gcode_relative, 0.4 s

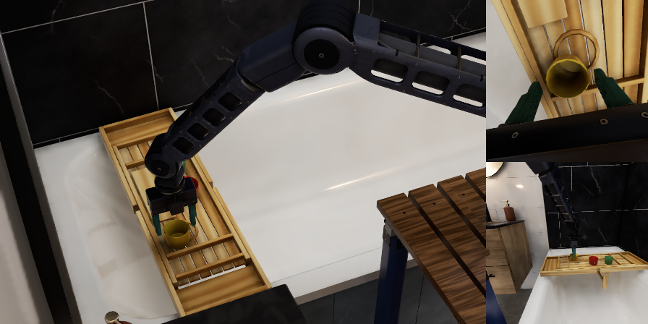R 608 653 630, 0 0 -100, 0 -100 0, 76. Camera -748 927 2047, 71 -24 -67, -35 -94 -4

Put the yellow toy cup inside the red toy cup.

G91 G1 X0.1 Y-0.1 Z-7.7
